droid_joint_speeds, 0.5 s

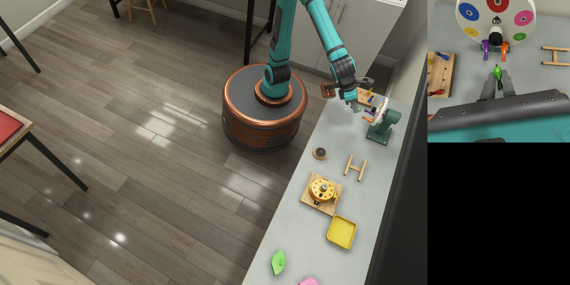R joints 46 -11 119 29 48 104, 511 -350 916, 56 -6 -83, 19 -96 19, 15. Base. Camera 330 -1342 1952, -26 46 -85, 89 45 -3

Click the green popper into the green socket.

[0.03, 0.11, -0.04, 0.44, -0.10, 0.01, 1.00, 0.000, 0.000, 0.000]
